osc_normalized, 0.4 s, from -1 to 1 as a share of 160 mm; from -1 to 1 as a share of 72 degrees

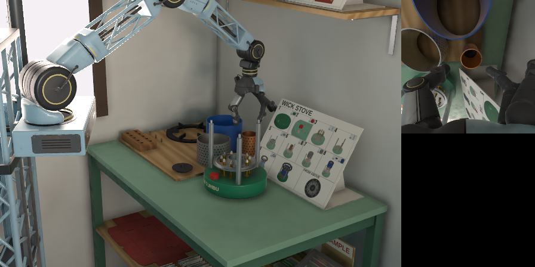R 747 457 976, 1 1 -100, 93 36 1, 82, tips 0 -54 176, 30 124 157, 0 52 178, -30 124 157. Base. Camera 386 -1726 1717, 7 94 -34, 100 -8 1

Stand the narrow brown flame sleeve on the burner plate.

[0.033, 0.015, -0.103, 0.000, 0.000, 0.000, -0.09, 0.000, 0.000, 0.000, 0.000, 0.000, 0.000, 0.000, 0.000, 0.000, 0.000, 0.000, 0.000, 0.000, 0.000, 0.000]
